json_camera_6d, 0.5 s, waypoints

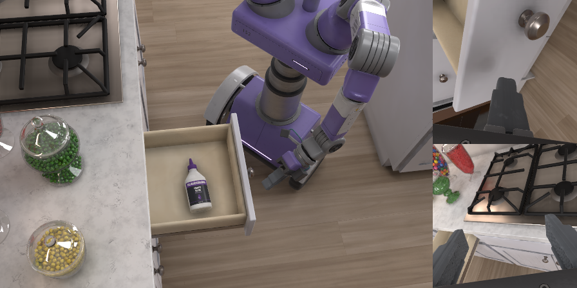R -144 -672 1330, -70 71 14, -51 -62 60, 94. L 150 117 1400, -71 60 36, 55 17 82, 0. Camera 2085, 4 -47 -88
{"right": {"position": [-0.144, -0.672, 1.330], "rotation": [-0.511, -0.350, -0.785, -0.505, -0.616, 0.604], "gripper": 0.094}, "left": {"position": [0.150, 0.117, 1.400], "rotation": [-0.433, -0.780, 0.452, 0.553, 0.166, 0.817], "gripper": 0.000}}

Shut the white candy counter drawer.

{"right": {"position": [-0.144, -0.672, 1.330], "rotation": [-0.511, -0.351, -0.785, -0.505, -0.616, 0.604], "gripper": 0.094}, "left": {"position": [0.107, 0.139, 1.423], "rotation": [-0.432, -0.785, 0.443, 0.536, 0.171, 0.827], "gripper": 0.000}}
